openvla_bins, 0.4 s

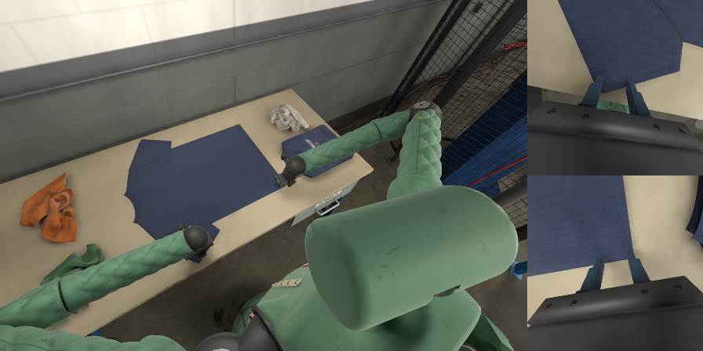R 87 40 1189, -23 36 90, 83 -42 38, 42. L -260 304 969, -16 46 87, 83 -42 37, 42. Base. Camera 1828, 9 -56 -82

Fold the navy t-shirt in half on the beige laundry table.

128 129 130 128 128 128 90 129 131 130 129 127 129 91 128 128 128
